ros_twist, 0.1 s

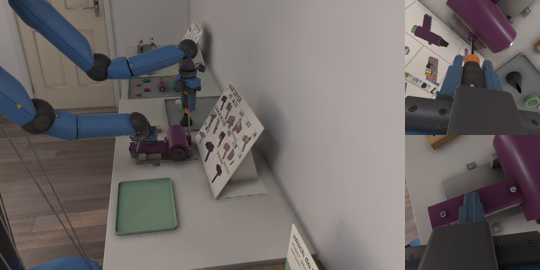R 453 271 88, 1 72 -70, 100 -1 0, 0. L 604 343 204, 0 -1 -100, -71 71 0, 30. Base. Camera 711 -944 802, -3 87 -49, 100 4 1

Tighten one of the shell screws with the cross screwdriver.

right_twist: {linear: {x: 0.000, y: 0.000, z: 0.000}, angular: {x: 0.00, y: 0.00, z: 0.00}}
right_gripper: {position: 0.000}
left_twist: {linear: {x: -0.003, y: -0.003, z: 0.000}, angular: {x: -0.03, y: 0.00, z: -0.24}}
left_gripper: {position: 0.000}
cmd_vel: {linear: {x: 0.000, y: 0.000}, angular: {z: 0.00}}
